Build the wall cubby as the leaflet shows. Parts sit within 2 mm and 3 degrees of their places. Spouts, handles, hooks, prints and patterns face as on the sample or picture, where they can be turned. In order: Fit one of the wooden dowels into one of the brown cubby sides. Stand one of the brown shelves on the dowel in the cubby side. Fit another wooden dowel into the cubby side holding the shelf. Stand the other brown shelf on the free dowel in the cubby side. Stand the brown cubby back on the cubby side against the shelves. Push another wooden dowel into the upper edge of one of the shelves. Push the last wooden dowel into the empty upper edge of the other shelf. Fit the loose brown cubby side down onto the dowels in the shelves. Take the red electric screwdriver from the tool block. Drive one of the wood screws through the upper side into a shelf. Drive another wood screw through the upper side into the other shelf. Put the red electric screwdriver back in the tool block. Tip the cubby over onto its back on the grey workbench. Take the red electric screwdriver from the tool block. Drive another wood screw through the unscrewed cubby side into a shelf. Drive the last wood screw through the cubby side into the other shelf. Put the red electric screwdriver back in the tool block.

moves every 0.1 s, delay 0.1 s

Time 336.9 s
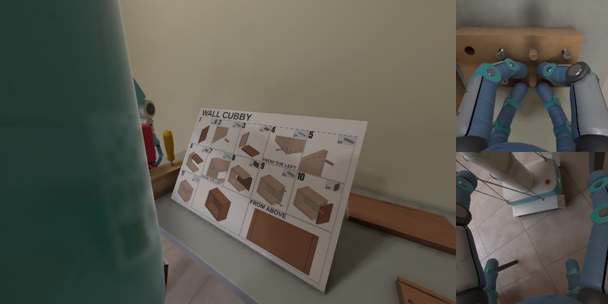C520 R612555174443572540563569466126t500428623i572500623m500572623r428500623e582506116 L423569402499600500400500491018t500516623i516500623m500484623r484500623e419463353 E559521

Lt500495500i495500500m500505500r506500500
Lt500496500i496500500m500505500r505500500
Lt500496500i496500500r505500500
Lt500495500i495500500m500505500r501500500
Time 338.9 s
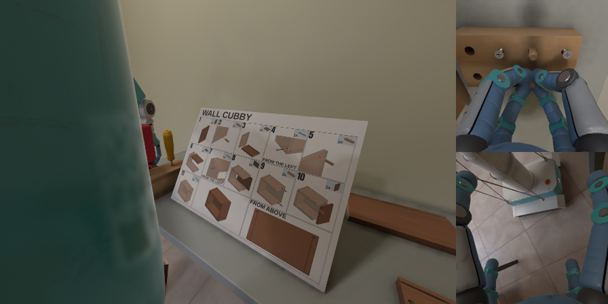C520 R612555174443572540563569466126t500428623i572500623m500572623r428500623e582506115 L423566402499600500400499491001t500507622i507500622m500493622r492500622e418460352 E559521

L499481499
L499488500
hold
hold
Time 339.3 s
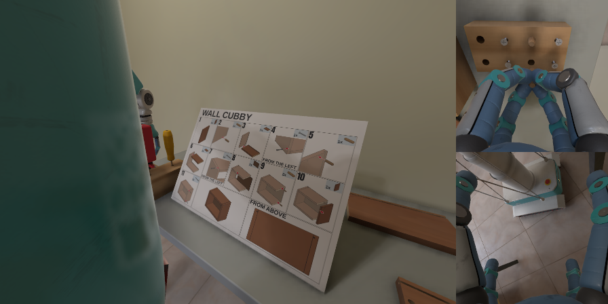C520 R612555174443572540563569466126t500428623i572500623m500572623r428500623e582506115 L423561402499600500400499491001t500507622i507500622m500493622r492500622e417457350 E559521

hold
E493503
E470514
E437529
E404545
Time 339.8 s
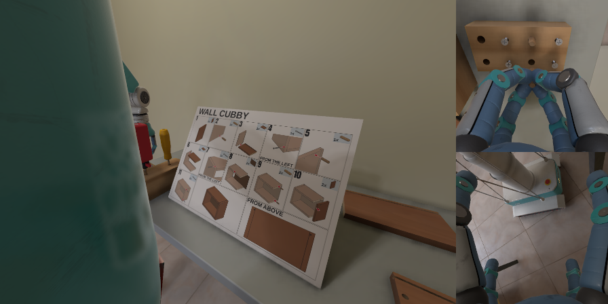C523 R617554187439572533567569473126t500428623i572500623m500572623r428500623e593505125 L405560393499600500402499480001t500507622i507500622m500493622r492500622e405456341 E553523

E382555
E374559
E383555
E408543
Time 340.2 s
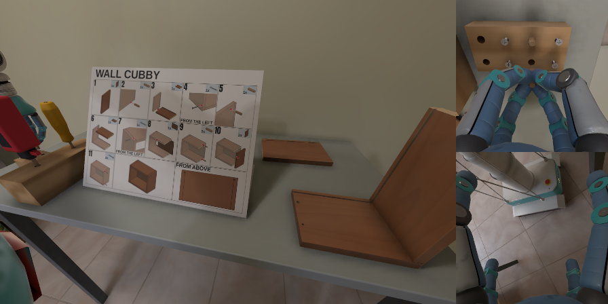C535 R624550243431572504572569505126t500428623i572500623m500572623r428500623e630501177 L343556336499600500420499439001t500507622i507500622m500493622r492500622e366452289 E528535

E444527
hold
Lt500476480i469500470
Lt500477480i470500470
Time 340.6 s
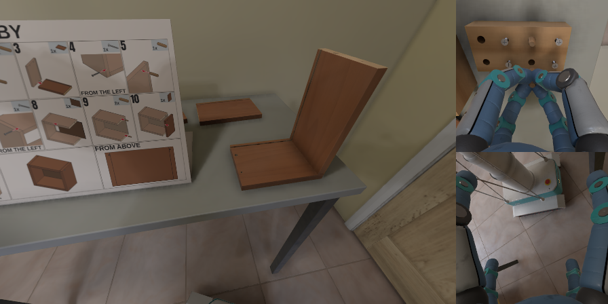C542 R617548275432572486568569523126t500428623i572500623m500572623r428500623e639498213 L322553294499600500438499421001t500507622i507500622m500493622r492500622e355449254 E513542

Li469500471
Lt500477481
Lt500478481i470500472m500533469
L500496500t500477481
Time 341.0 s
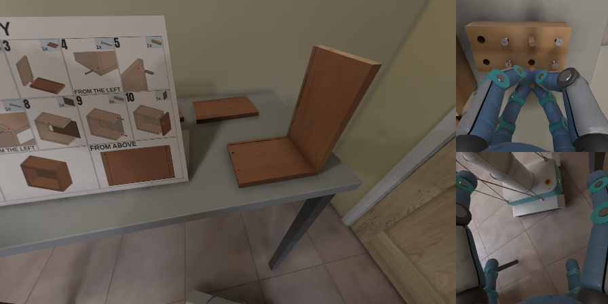C542 R617548275432572486568569523126t500428623i572500623m500572623r428500623e639498213 L322553294499600500438499421001t500507621i506500621m500493622r492500622e355449254 E513542

L500484500i469500472
L500470500
L500457499
L501449499
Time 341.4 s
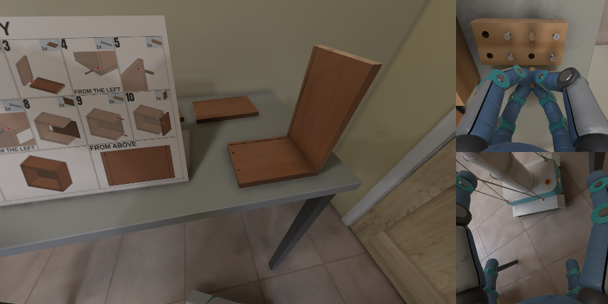C542 R617548275432572486568569523126t500428623i572500623m500572623r428500623e639498213 L322545294499600500438499421001t500507621i506500621m500493622r492500622e357443250 E513542

L500445499500499499500
L500444499t500476482m500534468r534500469
L500444499
L501445499500501500500
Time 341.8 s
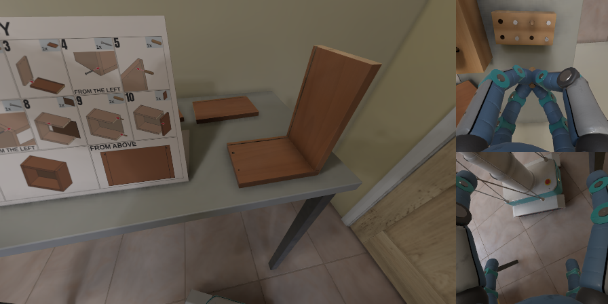C542 R617548275432572486568569523126t500428623i572500623m500572623r428500623e639498213 L322518294500600500439500421001t500507621i506500621m500493622r492500622e361432242 E513542

L507446501500503500500
L516451502500506500500
L529464504500512500500
L539478506500516500500
